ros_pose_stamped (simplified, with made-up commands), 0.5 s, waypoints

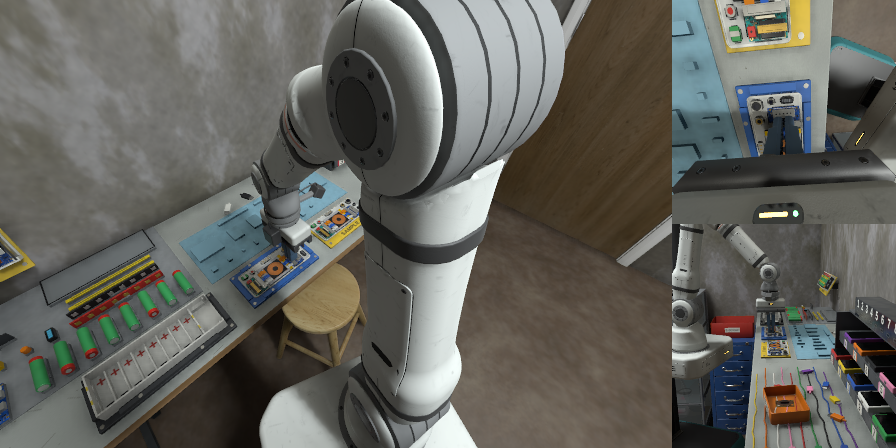R 406 65 28, 0 0 -100, -92 -39 0, 3. Camera -2 120 556, 63 -26 -73, -38 -92 0
pose: {position: {x: 0.4057, y: 0.0647, z: 0.0283}, orientation: {x: -0.834, y: 0.552, z: 0.001, w: 0.000}}
gripper: {position: 0.0031}

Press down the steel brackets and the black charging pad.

pose: {position: {x: 0.3872, y: 0.1075, z: 0.0352}, orientation: {x: -0.835, y: 0.551, z: -0.001, w: -0.003}}
gripper: {position: 0.0066}
